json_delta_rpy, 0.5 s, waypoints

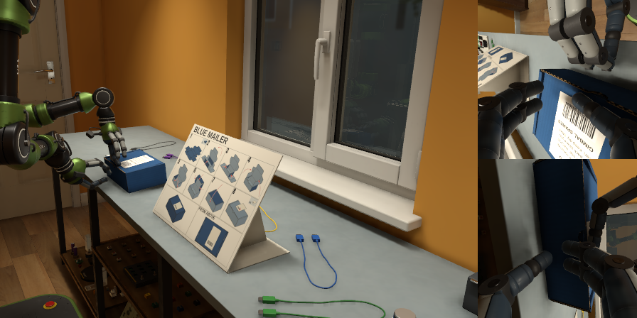R 349 -13 47, 92 20 -34, 35 0 94, 11, tips 0 -14 145, 12 14 146, -12 14 146. L 402 -23 105, 0 -76 -65, 2 64 -76, 33, tips 0 26 145, 12 -24 147, -12 -24 147. Base. Camera -101 -1456 533, 56 78 -28, 82 -57 2

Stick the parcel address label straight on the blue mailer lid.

{"right": {"position": {"x": -0.2, "y": -0.4, "z": -0.5}, "rotation": {"roll": 0.0, "pitch": 0.2, "yaw": -0.1}, "thumb": {"thumb_x": 0.0, "thumb_y": -0.1, "thumb_z": 0.0}, "index": {"index_x": 0.0, "index_y": -0.4, "index_z": 0.0}, "middle": {"middle_x": 0.0, "middle_y": 0.1, "middle_z": 0.0}}, "left": {"position": {"x": 8.0, "y": -0.7, "z": -1.6}, "rotation": {"roll": -0.2, "pitch": 0.6, "yaw": 0.0}, "grip": 0.36, "thumb": {"thumb_x": 0.0, "thumb_y": 11.9, "thumb_z": 1.8}, "index": {"index_x": 0.0, "index_y": -0.1, "index_z": 0.0}, "middle": {"middle_x": 0.0, "middle_y": 0.2, "middle_z": -0.1}}}
